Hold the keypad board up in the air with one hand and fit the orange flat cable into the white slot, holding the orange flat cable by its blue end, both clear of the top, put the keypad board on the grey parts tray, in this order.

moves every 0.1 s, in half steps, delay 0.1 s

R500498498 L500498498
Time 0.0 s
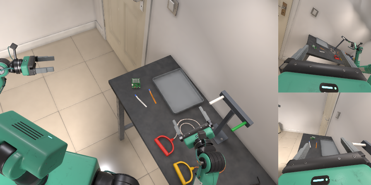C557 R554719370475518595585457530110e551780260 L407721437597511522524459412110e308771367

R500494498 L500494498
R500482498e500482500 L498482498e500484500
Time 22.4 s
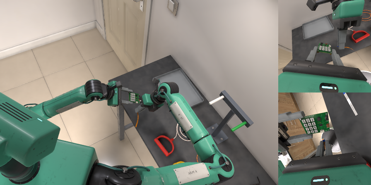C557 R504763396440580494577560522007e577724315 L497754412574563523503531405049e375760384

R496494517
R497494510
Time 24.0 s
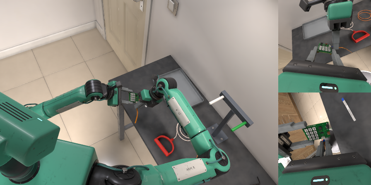C557 R503762402442581494579558521007e574725321 L497754412574563523503531405049e375760384

R496496501502500498500
R496496503
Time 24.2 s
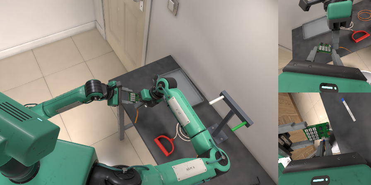C557 R503762402442581494579558522007e574725321 L497754412574563523503531405049e375760384

R497496505
R499496506
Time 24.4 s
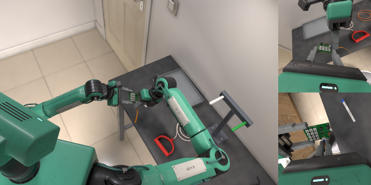C557 R503761402443582494579557522007e574725321 L497754412574563523503531405049e375760384

R499494506
R497494508500502500500
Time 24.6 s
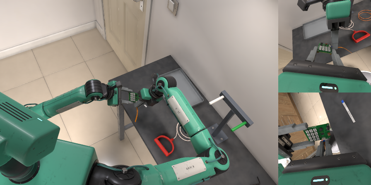C557 R503761403443582494579557522007e574725322 L497754412574563523503532405049e375760384

R497494508
R497494508
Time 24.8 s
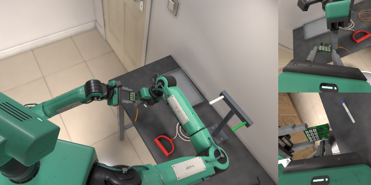C557 R503761404443582494579557521007e574725323 L497754413574562524504532405049e375760384

R497494508
R497494508
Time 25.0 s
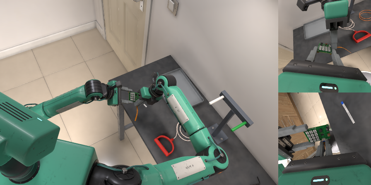C557 R503761405443582494579557521007e573725323 L497754413574562524504532405049e375760384

R499494504
R498496500
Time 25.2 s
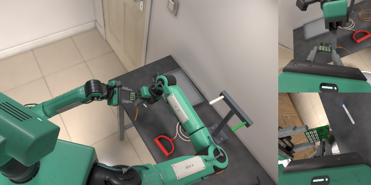C557 R503761405443582494579557521007e573725324 L497754413574562524504532405049e375760384

R497496496
R497498492
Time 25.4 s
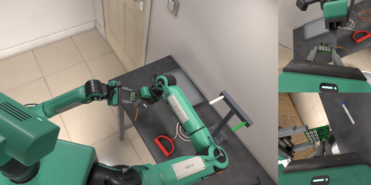C557 R503761405443582494579557521007e573725324 L497754413574562524504532405049e375760384

R497498492
R497498494
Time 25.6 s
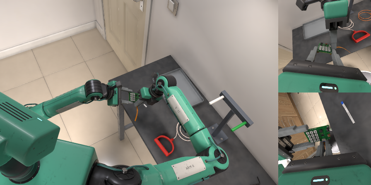C557 R503761404443582494579557521007e574725323 L497754412574563523503531405049e375760384

hold
R497498496
hold
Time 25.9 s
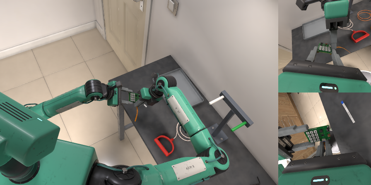C557 R503761404443582495579557521007e574725322 L497754412575563522502531405049e375760384

hold
R498498500
R498498502
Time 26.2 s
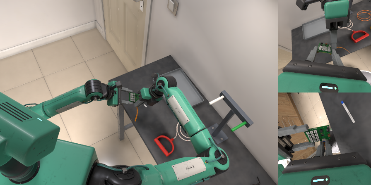C557 R503761404443582495579557521007e574725322 L497754412575563522502531405049e375760384

R498496502
R498496500500500500511
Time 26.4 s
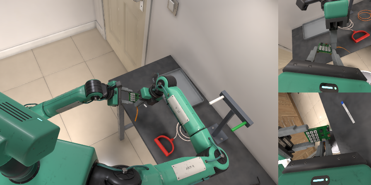C557 R503761404442582494579557521007e574725323 L497754412575563523503531405049e375760384

hold
hold
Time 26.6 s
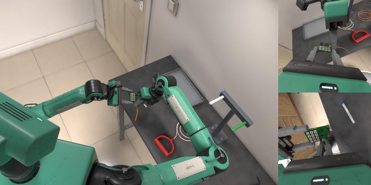C557 R503761404442582494579557521017e574725323 L497754412575563523503531405049e375760384

hold
hold
R499496496
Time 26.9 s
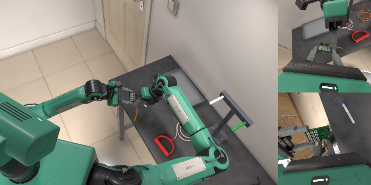C557 R503761404442582494579557521018e574725323 L497754412574563523503531405049e375760384

R503492495
R509486493
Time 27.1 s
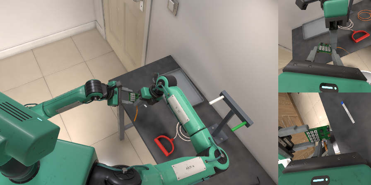C557 R503761404442582494579557521018e574725323 L497754412574563523503531405049e375760384

R514480488
R516476488502500500500
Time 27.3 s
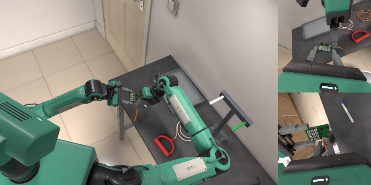C557 R505759403442582494579557521018e574724322 L497754412575563523503531405049e375760384

R516474488504502501540
R513478490508506503540
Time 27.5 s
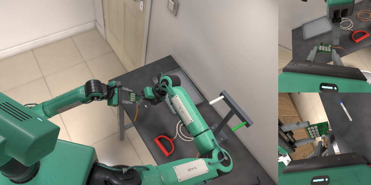C557 R507756402442582495579557522018e576722320 L497754412575563523503531405049e375760384

R505486495515510504540
R500492502521516505540
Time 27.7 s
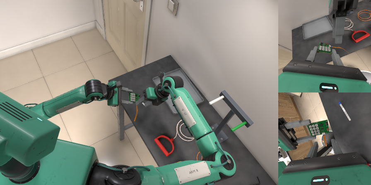C557 R509754401441581500579557521058e577721317 L497754412575563523503531405049e375760384

R495494505525520509525
R493494505528520510500
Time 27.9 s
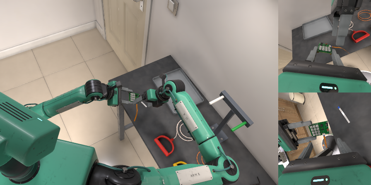C557 R509754402440579511579558521091e579720312 L497754412575563523503531405049e375760384

R493494507529520508500
R493496507529522508500
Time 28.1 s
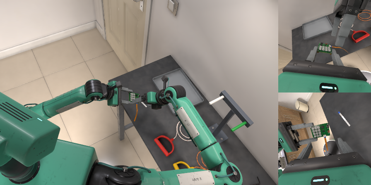C557 R508753403438575524578558521091e580720306 L497754412575563523503531405049e375760384

R493496507530522510500
R493494507530520510500
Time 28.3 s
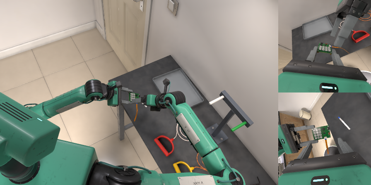C557 R507753404438569538578558521091e581720301 L497754412575563523503531405049e375760384

R493494507529520508500
R493494505529522508500
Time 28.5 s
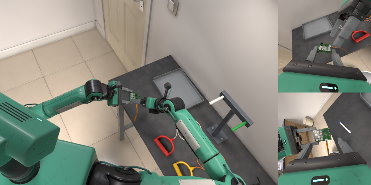C557 R507753405439562550578559522091e582719295 L497754412575563523503531405049e375760384

R493494505530522510500
R495494507527520508500
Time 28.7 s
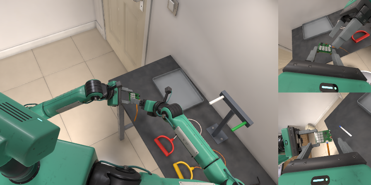C557 R506752405442554561578559521091e582718291 L497754412575563523503531405049e375760384

R493496507525518509500
R489498510521514507500
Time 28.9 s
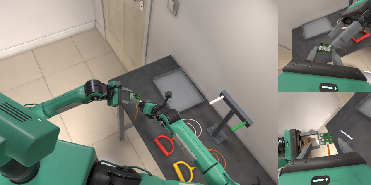C557 R506752406445546570577559522091e582719288 L497754412575563523503531405049e375760384

R486502514515510504500
R482506519508506503500
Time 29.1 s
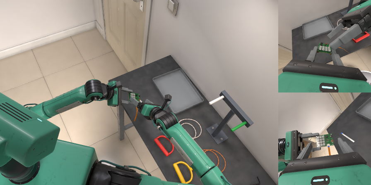C557 R505752408448539576577560522091e581722286 L497754412574563523503531405049e375760384

R481508523504504501500e483538521
R483508523e485530524
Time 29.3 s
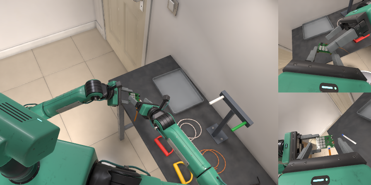C557 R503753410449536578577560522091e579728286 L497754412574563523503531405049e375760384

R484508518
R490506512
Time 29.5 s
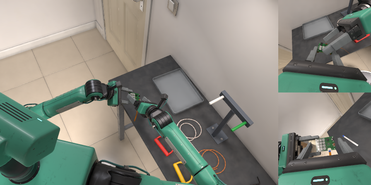C557 R502754413449536578577560522091e577731289 L497754412574563523503531405049e375760384

R493502505
R494498501
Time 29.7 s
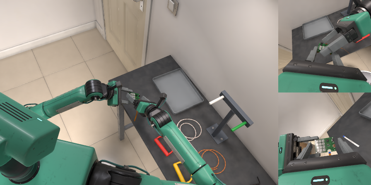C557 R501755414449536578577560522091e576733290 L497754412574563523503531405049e375760384

hold
hold
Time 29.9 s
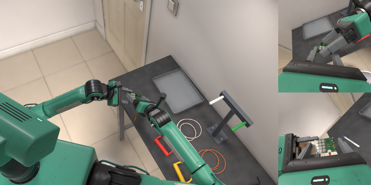C557 R501755414449536578577560522091e575734291 L497754412574563523503531405049e375760384

R498498498500500500460
R498498498500500500460
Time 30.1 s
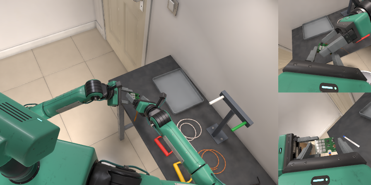C557 R501755414449536578577560522091e575734291 L497754412575563523503531405049e375760384

R498498498500500500460
R498498498500500500460
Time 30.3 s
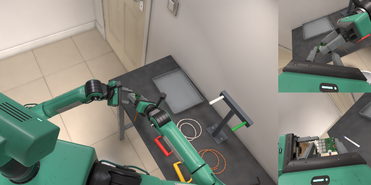C557 R501755414449536578577560522070e575734291 L497754412575563523503531405049e375760384

R498498498500500500490
R498498498500500500490
R498498498500500500490
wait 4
L498496498500500498521
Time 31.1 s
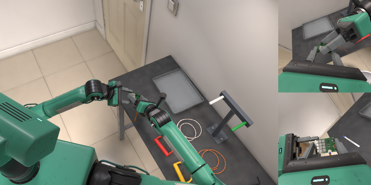C557 R501755414449536578577560522070e575734291 L497754412574563523503531405049e375760384

hold
hold
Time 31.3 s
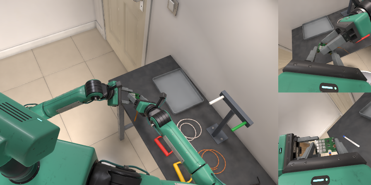C557 R501755414449536578577560522070e575734291 L497754412575563523503531405061e375760384

hold
L494498497
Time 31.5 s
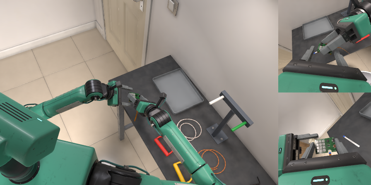C557 R501755414449536578577560522070e575734291 L497754412575562522503531405070e375760384

L491494495
R498498498500500498500 L485488494
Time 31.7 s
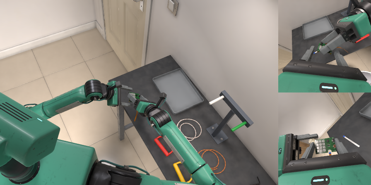C557 R501755414449536578577560522070e576734291 L497753412575562522503531405070e374760383

R500498500 L477480491e492502499
R507500507499502496500 L464470489
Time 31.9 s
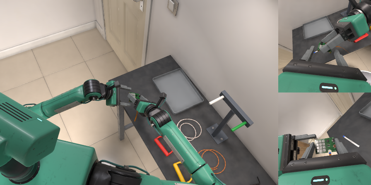C557 R501755414449537578577560522070e575734291 L495752411575562523503531405070e373760384

R520506515497504492500 L453460484
R538512525492508487500 L447456483
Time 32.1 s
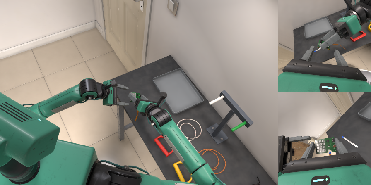C557 R502755415451538578578559521070e575734291 L491748410575562523503531405070e372760384

R556518537487512480500 L449460485
R569522547486516474500 L460468487
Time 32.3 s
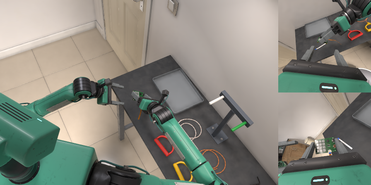C557 R507757419456543578582555516070e576733293 L485744408575562523503531405070e368759385

R580524549484516472500 L472476490
R584522549484516472500e498494545 L485486494
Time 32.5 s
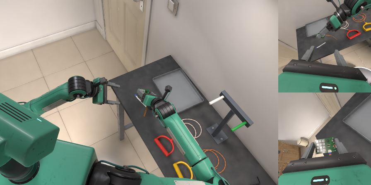C557 R516760425465552578588546508070e575734296 L481741407575562523503531405070e365759385

R583518547484518472500e496494547 L494494497
R583518545484518472500e493498549
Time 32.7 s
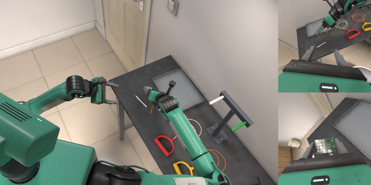C557 R526763430476560576593537500070e575733301 L480740407575562523503531405070e364758386

R583516543484516472500
R584514541486516472500
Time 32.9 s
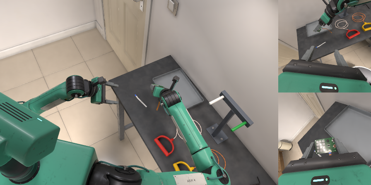C557 R535765435487567573596527492070e574733306 L480740407575562523503531405070e364758386

R584512541486518472500
R576516538486516474500
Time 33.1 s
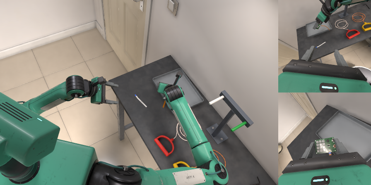C557 R545767440499571570598516485070e573732311 L480740407575562523503531405070e364758386

R564520536487512478500
R547532532492508485500
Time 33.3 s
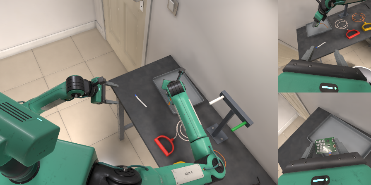C557 R553769445509575566598506479070e572732317 L480740407575562523503531405070e364758386

R530542528497506490500
R516550526
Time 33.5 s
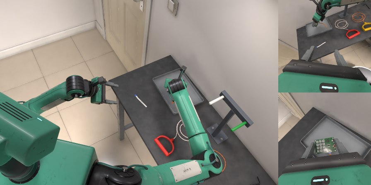C557 R558774448514576563597501477070e570733321 L480740407575562523503531405070e364758386

R508552525
R503548520500500500500
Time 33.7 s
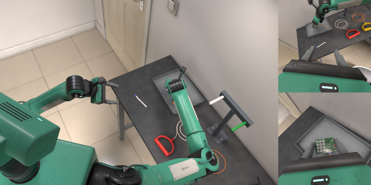C557 R559780451516576563597500476070e568735324 L480740407575562523503531405070e364758386

R500536514
R499526508
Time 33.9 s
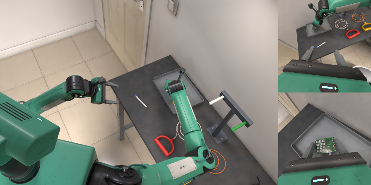C557 R560785454516576563597500476070e565737326 L480740407575562523503531405070e364758386

R499516504
R500508500
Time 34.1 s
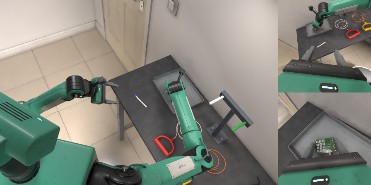C557 R560788455516576563597500476070e564738327 L480740407575562523503531405070e364758386

R498502498
hold
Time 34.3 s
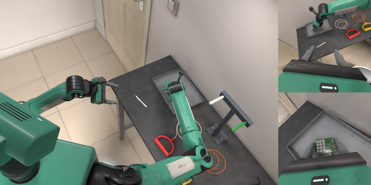C557 R560789455516576563597500476070e563739328 L480740407575562523503531405070e364758386

R498498498
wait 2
R498498500500500500521
